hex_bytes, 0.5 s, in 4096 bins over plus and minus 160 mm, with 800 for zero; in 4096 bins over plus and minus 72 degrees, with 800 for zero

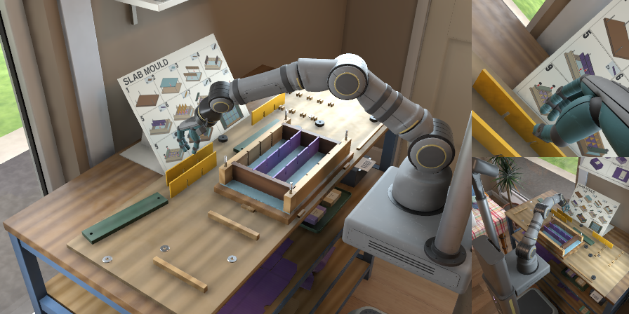R -133 794 1216, 0 100 0, -82 0 57, 15, tips 13 25 104, 18 53 105, 3 53 105. Base. Camera 879, 0 56 83, 100 1 0

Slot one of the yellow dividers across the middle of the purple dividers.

8337FD956800800800CF2800800800800800800800800800800800800
